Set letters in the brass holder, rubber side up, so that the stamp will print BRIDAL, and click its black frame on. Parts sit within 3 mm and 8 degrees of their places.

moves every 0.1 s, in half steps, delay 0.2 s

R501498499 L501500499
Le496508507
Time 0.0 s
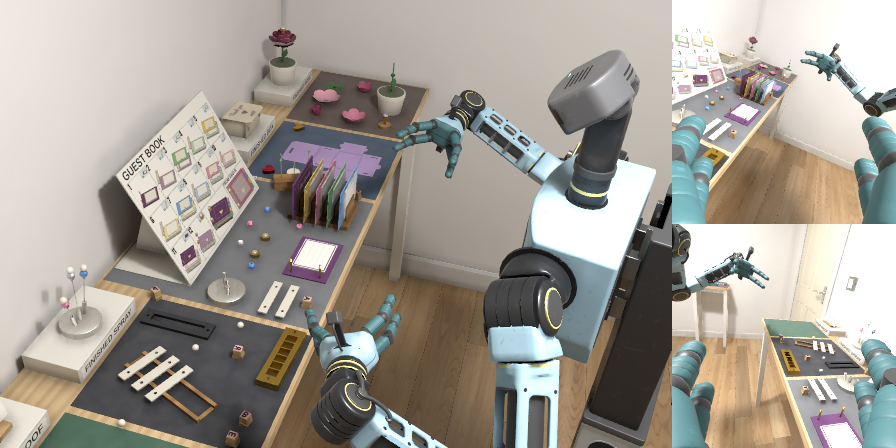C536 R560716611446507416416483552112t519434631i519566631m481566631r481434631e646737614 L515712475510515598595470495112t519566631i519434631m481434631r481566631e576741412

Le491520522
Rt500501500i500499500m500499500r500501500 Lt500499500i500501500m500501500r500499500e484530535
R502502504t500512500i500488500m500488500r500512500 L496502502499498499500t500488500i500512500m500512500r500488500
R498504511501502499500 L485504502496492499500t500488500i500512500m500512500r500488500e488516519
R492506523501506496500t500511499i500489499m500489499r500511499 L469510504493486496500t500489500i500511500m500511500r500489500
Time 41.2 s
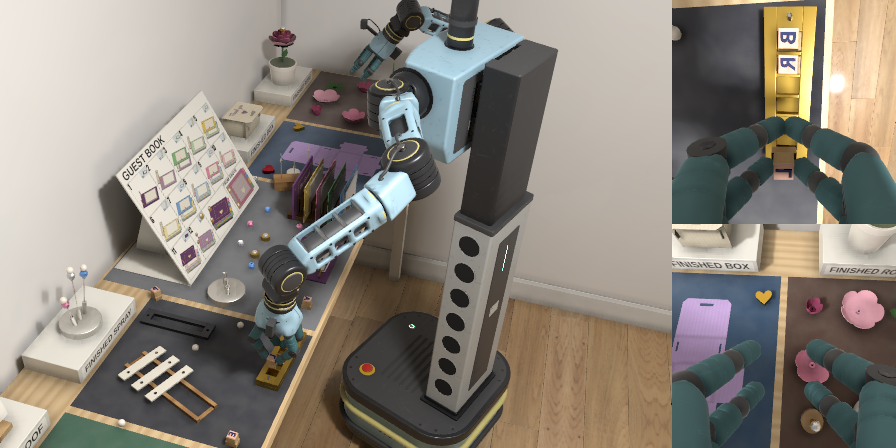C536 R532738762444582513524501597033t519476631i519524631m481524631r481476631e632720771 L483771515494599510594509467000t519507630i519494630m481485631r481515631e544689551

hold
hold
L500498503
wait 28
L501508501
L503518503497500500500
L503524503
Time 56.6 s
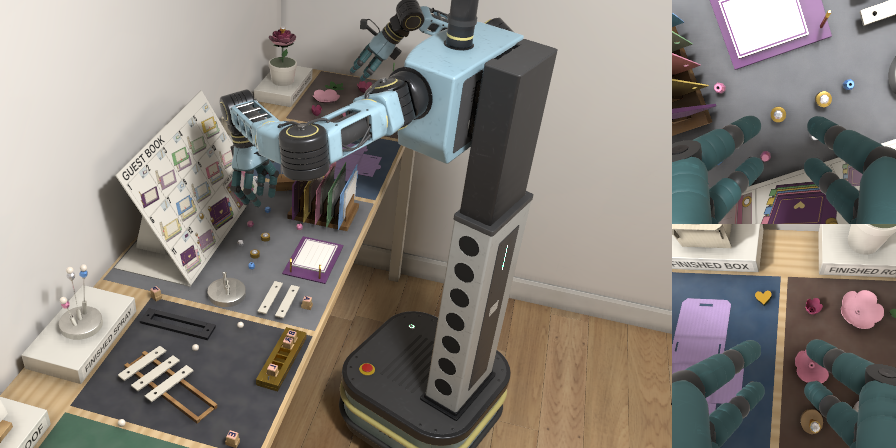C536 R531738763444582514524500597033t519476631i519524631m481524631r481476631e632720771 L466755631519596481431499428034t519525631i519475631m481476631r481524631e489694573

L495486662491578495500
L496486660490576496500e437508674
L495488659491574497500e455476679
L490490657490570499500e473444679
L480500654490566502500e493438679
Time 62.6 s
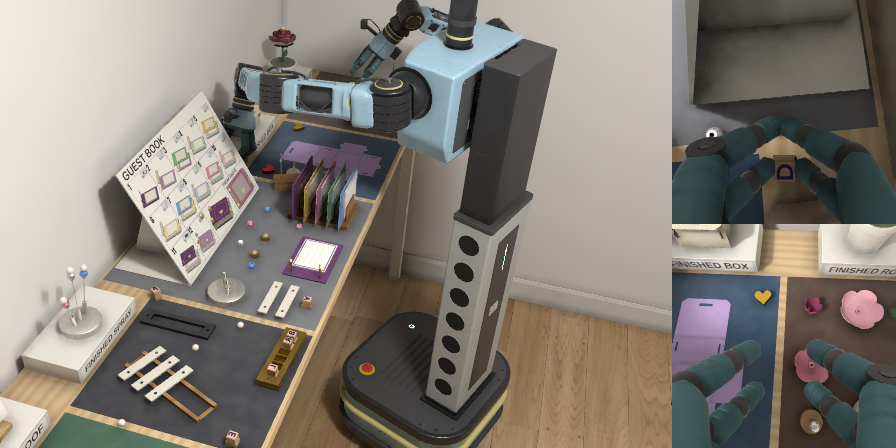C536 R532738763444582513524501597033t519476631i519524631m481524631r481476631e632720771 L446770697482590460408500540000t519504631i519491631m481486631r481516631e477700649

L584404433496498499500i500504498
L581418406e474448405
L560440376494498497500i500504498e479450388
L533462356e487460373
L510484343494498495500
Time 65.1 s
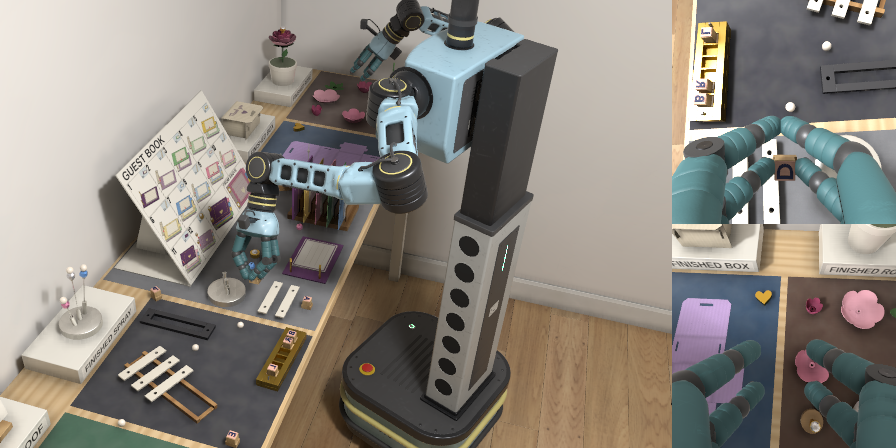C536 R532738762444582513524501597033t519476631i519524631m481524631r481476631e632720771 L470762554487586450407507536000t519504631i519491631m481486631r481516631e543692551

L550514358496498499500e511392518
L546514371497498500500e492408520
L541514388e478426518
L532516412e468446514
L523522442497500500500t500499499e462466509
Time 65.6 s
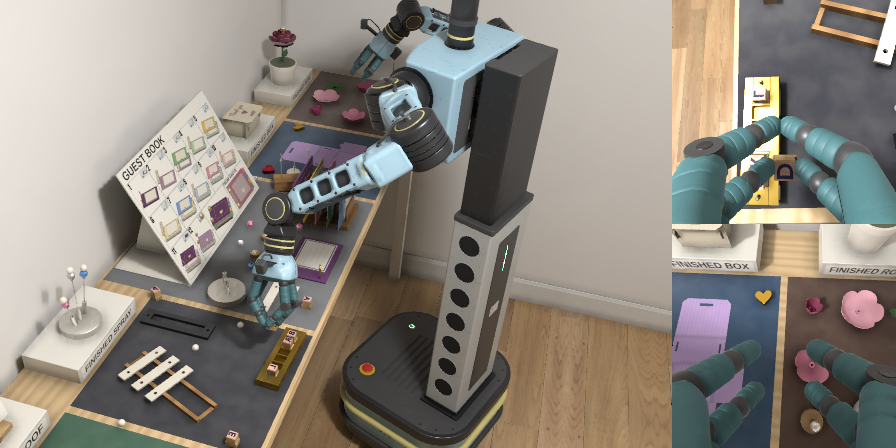C536 R532738762444582513524501597033t519476631i519524631m481524631r481476631e632720771 L480766525488585448407509535000t519504631i519491631m481486631r481516631e546671555

L513522468e465482506
hold
L504506496t500498499
hold
Li500503498
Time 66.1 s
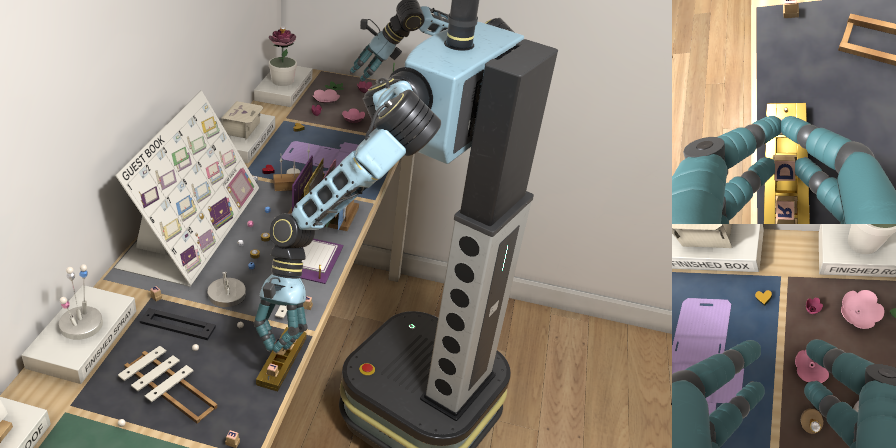C536 R531738762444582513524501597033t519476631i519524631m481524631r481476631e632720771 L483769518488584447407509535000t519505631i519491631m481486631r481516631e540667556

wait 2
Li500503499
L500498503
hold
L500500503
hold
L501500501
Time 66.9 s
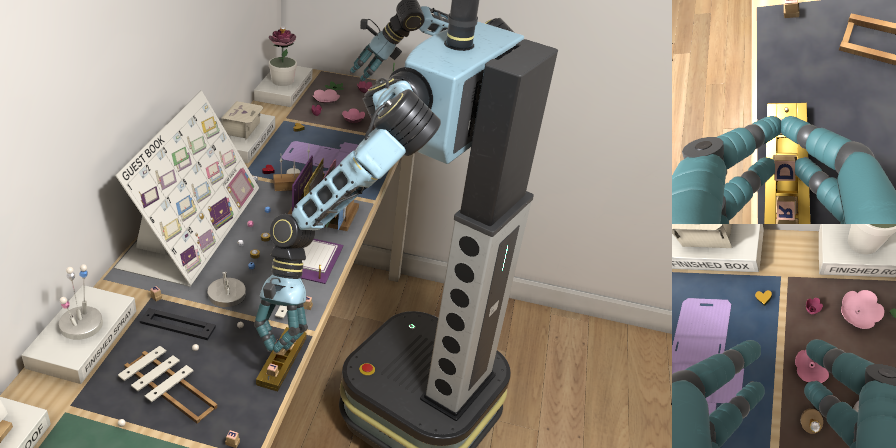C536 R532738762444582513524501597033t519476631i519524631m481524631r481476631e632720771 L483769518488584447407509535000t519504630i519491630m481486631r481516631e540667556

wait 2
L503506500501500499500i500504499e492498500
L503514500e480498501
L503522500501502499500e475498501
L503522500e475500501
L501520501
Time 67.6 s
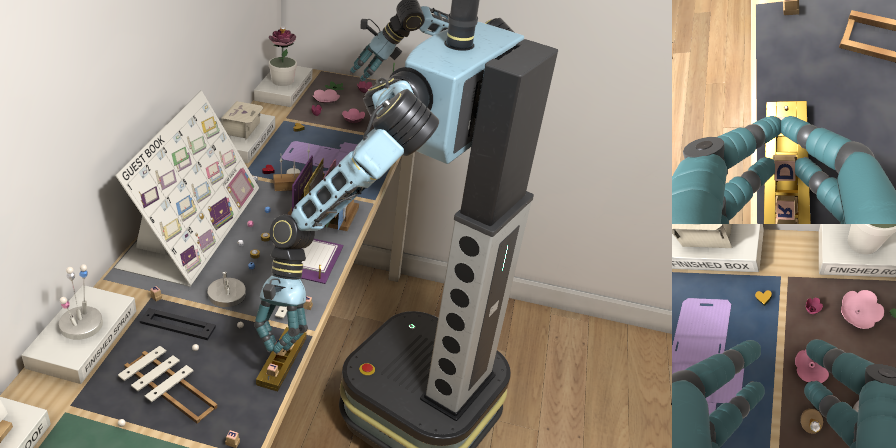C536 R532738762444582513524501597033t519476631i519524631m481524631r481476631e632720771 L483771518489584447407509535000t519504631i519491631m481486631r481516631e538667556

L504514501
L504510504
L503504506
L500500506
L497500503
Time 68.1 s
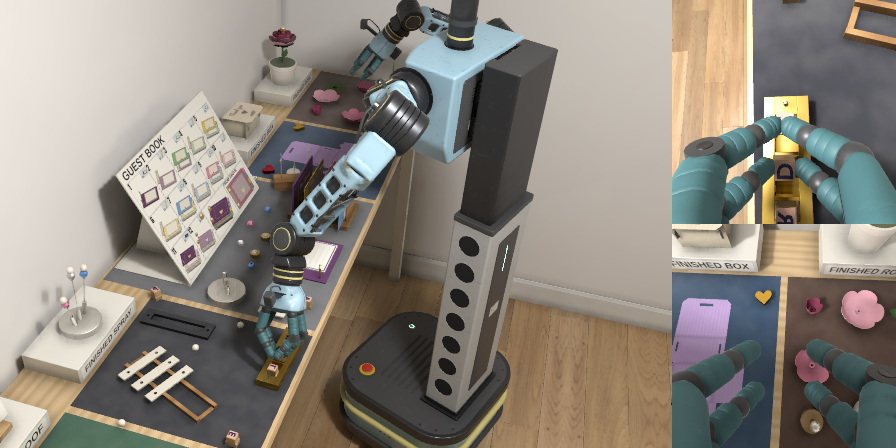C536 R531738762444582513524501597033t519476631i519524631m481524631r481476631e632720771 L483775518489584448407510536000t519504631i519491631m481486631r481516631e535668556

L499502501503500500500
L499504499507500501500
L503506494513500504500
L505508491519498506500
L505510491519500506500
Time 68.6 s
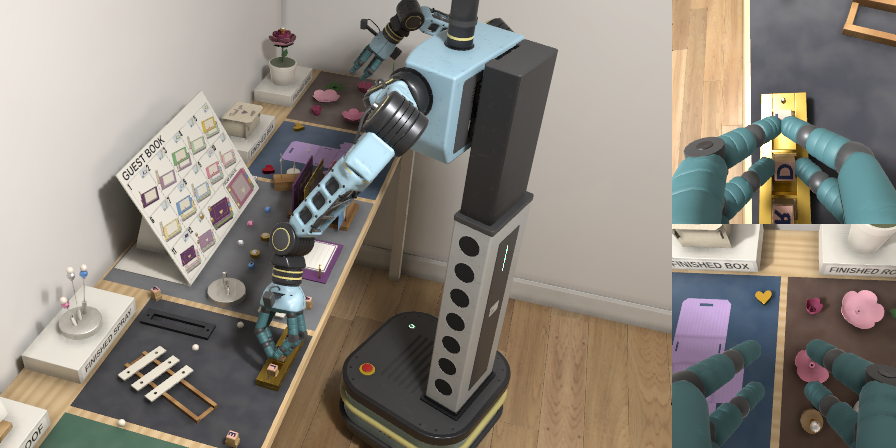C536 R531738762444582513524501597033t519476631i519524631m481524631r481476631e632720771 L483775519489586450407509536000t519504631i519491631m481486631r481516631e535668556

L505512491517500505500
hold
L503504497506500503500
hold
hold
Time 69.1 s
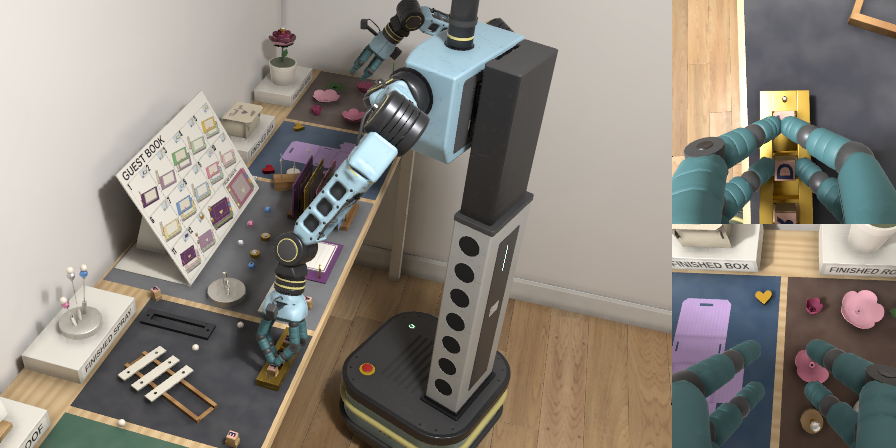C536 R532738762444582513524501597033t519476631i519524631m481524631r481476631e632720771 L483778517486590460407501536000t519504631i519491631m481486631r481516631e535667556

hold
Li500503498
Lt500504500i500498499m500500499r500499499
Lt500514501i500490501m500494500r500505500
Lt500519501i500484501m500490500r500508500
Lt500516501m500490501r500508501
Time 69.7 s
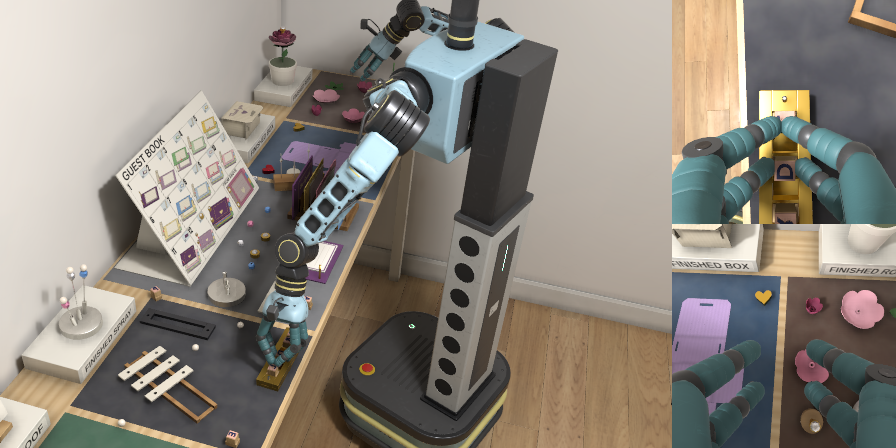C536 R532738762444582513524501597033t519476631i519524631m481524631r481476631e632720771 L483778517485590460407501536010t519513631i519487631m481483631r481518630e535668556

Lt500509500m500491500r500508501
Lt500503500i500497500m500496500r500506501
Lm500499500r500506501
L500496500m500501500r500501500
L500478500r500499500
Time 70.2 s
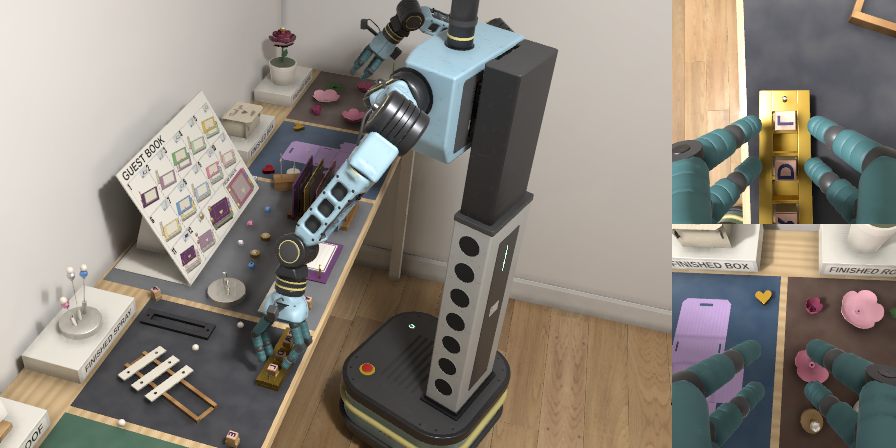C536 R532738762444582513524501597033t519476631i519524631m481524631r481476631e632720771 L483778517485590460407501536033t519525632i519476631m481474631r481526631e535668556

L500458506500504500500e501464514
L493440529501512499500r500498500e501442525
L482430560503522500500e493426537
L471434596504534498500e490424543
L462442623506542497500e495434541
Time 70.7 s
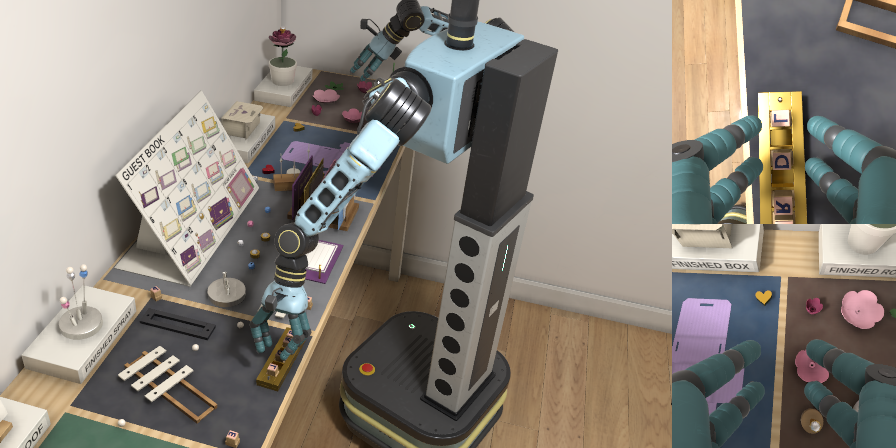C536 R532738762444582514524500597033t519476631i519524631m481524631r481476631e632720771 L481768523483591462410501543033t519525632i519476631m481475631r481525631e535660559

L457452640507550495500e498450534
L455460649508552494500e501464528
L453464650508556494500e498472523
L453466650508558494500e502488510
L455466652508562494500e499498501
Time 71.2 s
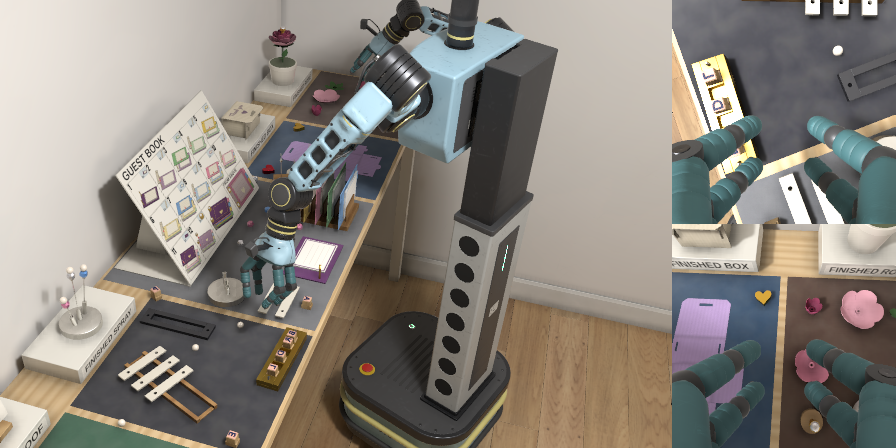C536 R532738763444582513524501597033t519476631i519524631m481524631r481476631e632720771 L472758552474593473430502572033t519525632i519476631m481475631r481524631e535649566

L455466652508564491500e490504496
L455466652508566491500
L455466652507568490500
L455466652505568491500
L456466653505570491500
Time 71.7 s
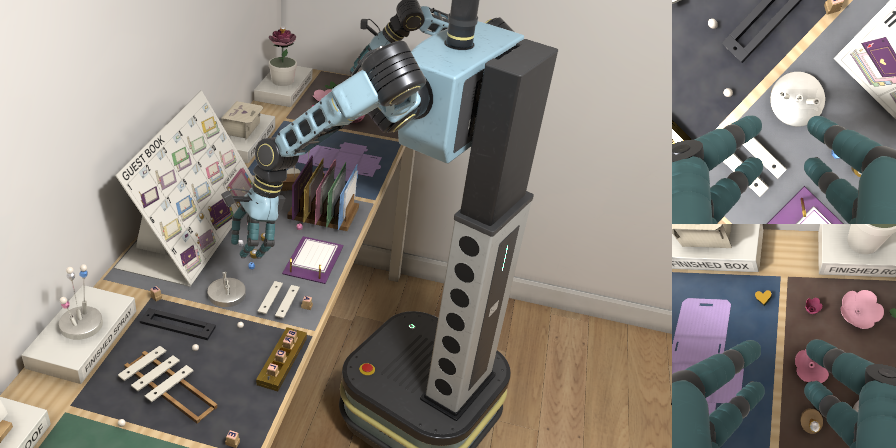C536 R532738763444582513524501597033t519476631i519524631m481524631r481476631e632720771 L463752580472595488465502594033t519525632i519476631m481475631r481524631e531649566

L458466654504572490500
L461466654504572490500
L466468657501572490500
L478468657501572490500
L500474658500572489500
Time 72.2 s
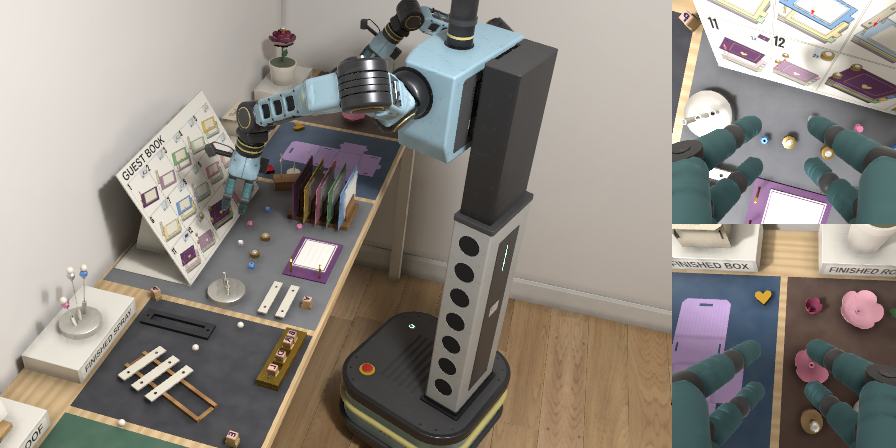C536 R531738763444582513524501597033t519476631i519524631m481524631r481476631e632720771 L454745612478597502515502599033t519525632i519476631m481475631r481524631e516657565

L526478655498572490500
L551486642498568490500e403620519
L571492629497566492500e406664530
L588498614497564492500e415712547
L603502606495564493500e425726584
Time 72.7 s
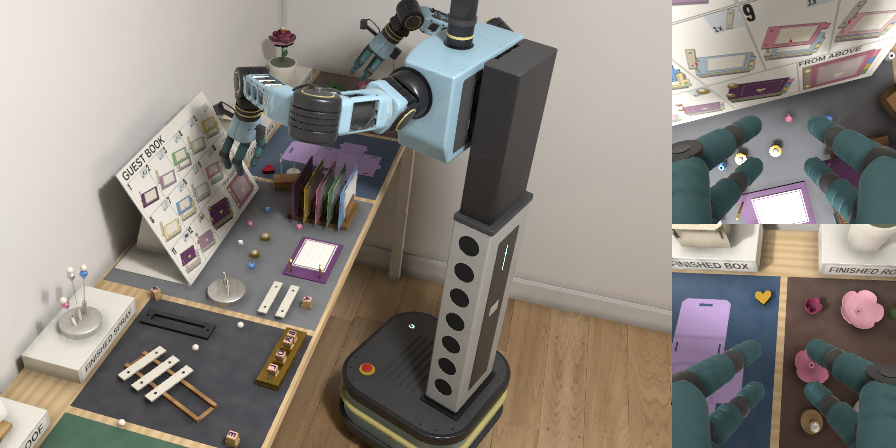C536 R531738763444582513524501597033t519476631i519524631m481524631r481476631e632720771 L459742644488599508562501579033t519525632i519476631m481475631r481524631e495678569

L613502607495564493500e434684613
L622502610493566496500e436618631
L626502611493566496500e439558640
L629504608491566497500e442520642
L627508604491562497500e449494649
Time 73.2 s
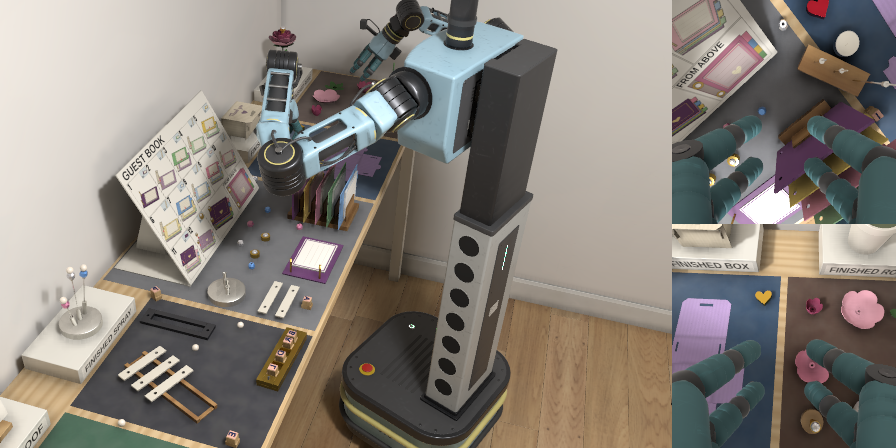C536 R531738763444582514524500597033t519476631i519524631m481524631r481476631e632720771 L482743666496600507590500543033t519525632i519476631m481475631r481524631e480712590

L627512601491560497500e458476652
L624528596491558497500e470464650
L619550586491554497500e490482641
L596580561491550497500e507508607
L568608533494546497500
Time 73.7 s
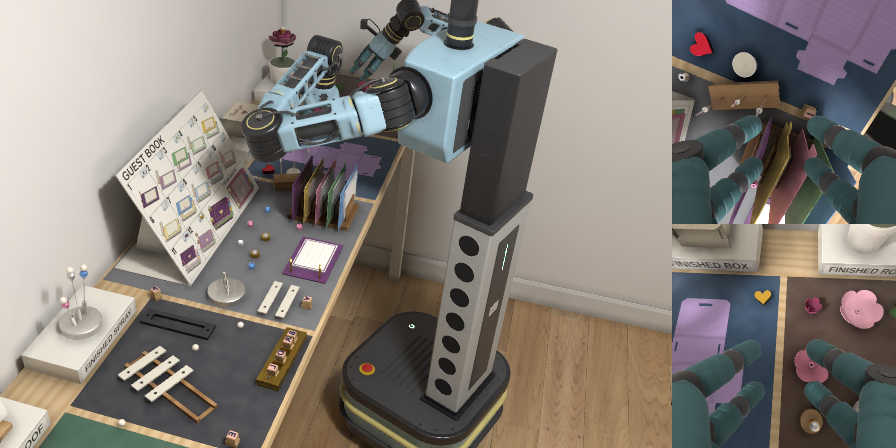C536 R532738763444582513524501597033t519476631i519524631m481524631r481476631e632720771 L508747687498600501600502501033t519525632i519476631m481475631r481524631e472709622

L540618507497540497500
L521612489497532497500
L508590480499522499500
L500568476499514499500
L499544480501508499500
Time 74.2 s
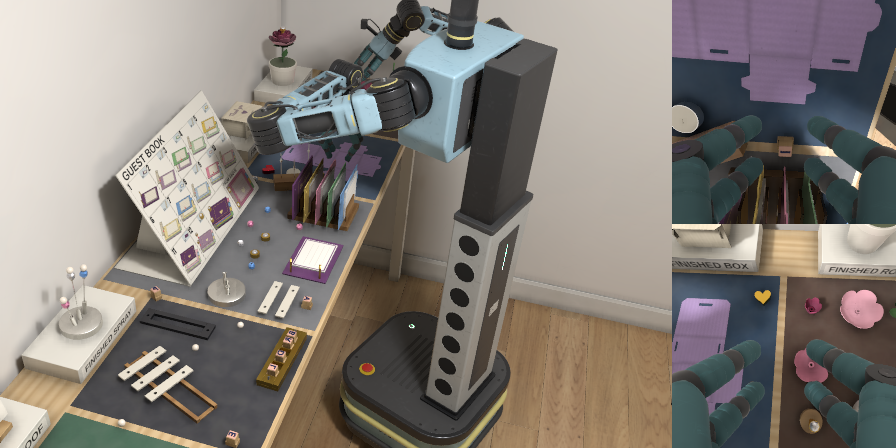C536 R532738763444582513524501597033t519476631i519524631m481524631r481476631e632720771 L517768690499600496596500473033t519525632i519476631m481475631r481524631e475716629

hold
hold
hold
L500500497
hold
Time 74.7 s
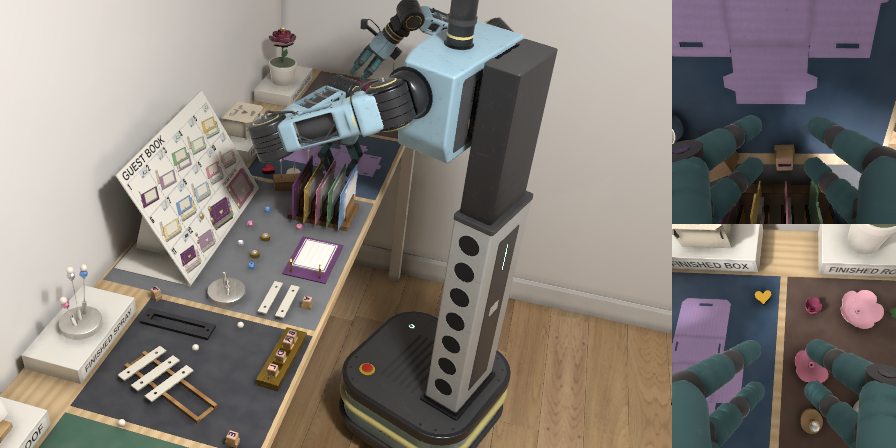C536 R532738763444582513524501597033t519476631i519524631m481524631r481476631e632720771 L517774688499600497595500470033t519525632i519476631m481475631r481524631e475718626

L498502496500498500500
L498514490500494500500
L495524485500490500500
L495532482500490500500
L496532480500492500500
L497528483
L497520486
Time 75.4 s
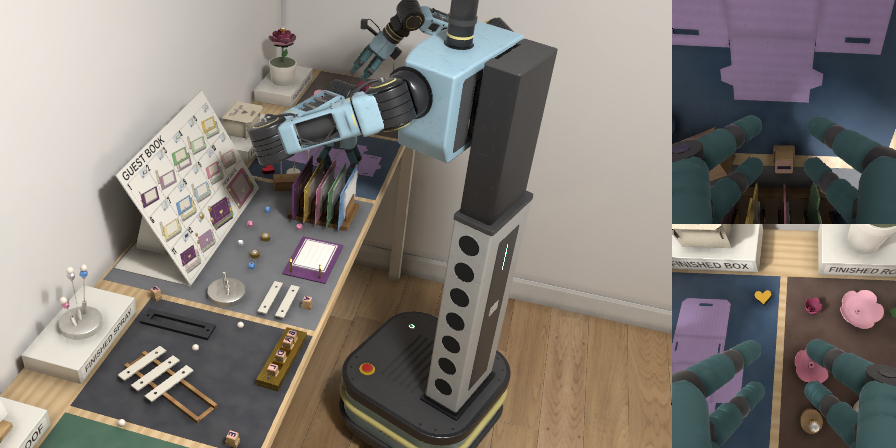C536 R532738763444582513524501597033t519476631i519524631m481524631r481476631e632720771 L516779686499600496597500475033t519525632i519476631m481475631r481524631e476719623

L498512490
hold
hold
hold
hold
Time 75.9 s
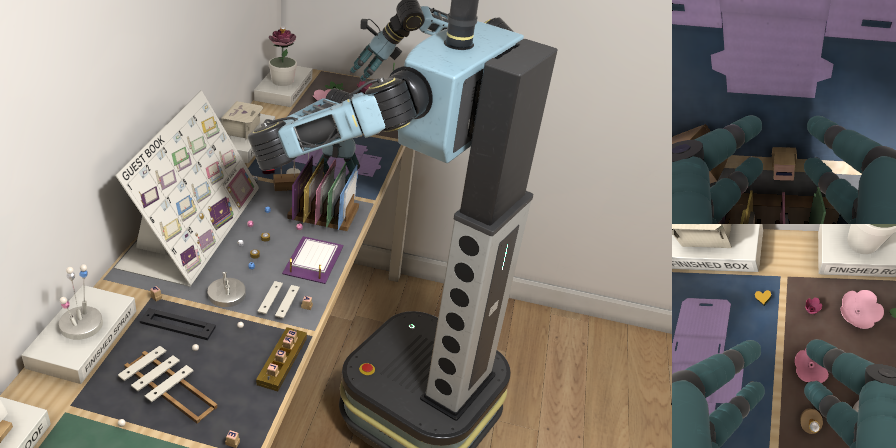C536 R532738763444582513524501597033t519476631i519524631m481524631r481476631e632720771 L515781684499600496597500476033t519525632i519476631m481475631r481524631e476720621

hold
hold
L500498497
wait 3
Lt500494500i500505500m500505500r500494500
hold
Lt500494500i500505500m500505500r500494500
Lt500494500i500505500m500505500r500494500
Lt500494500i500505500m500505500r500494500
Lt500494500i500505500m500505500r500494500
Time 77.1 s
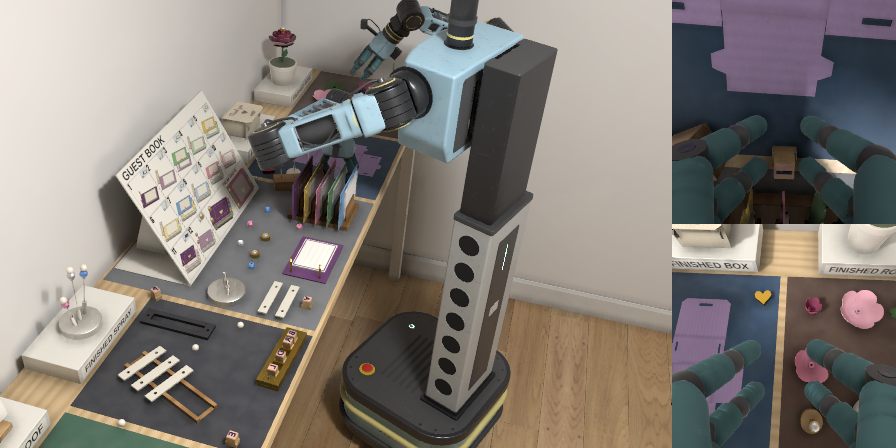C536 R532738763444582513524501597033t519476631i519524631m481524631r481476631e632720771 L515781684499600496597500476020t519518632i519481631m481481631r481518631e476720621

Lt500494500i500505500m500505500r500494500
Lt500494500i500505500m500500499r500499500
Lt500494499i500505500m500499500
Lt500494500i500505500
Lt500496500i500505500m500501500r500499499
